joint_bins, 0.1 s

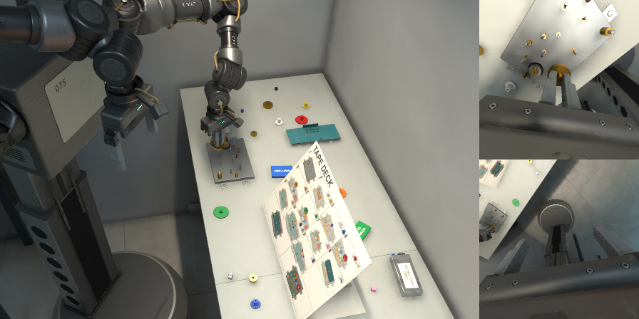R joints 160 16 -126 125 -40 49 -161, 365 -130 554, 0 0 -100, 0 -100 0, 110. L joints 66 65 -111 125 -58 -32 -62, 293 385 84, 0 0 -100, -43 -90 0, 11. Torso joints 930. Base. Camera 825 -687 1231, -27 64 -72, 92 40 1

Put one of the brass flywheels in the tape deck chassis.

128 128 128 128 128 128 128 255 127 128 128 127 129 128 126 1 128 128 128 128
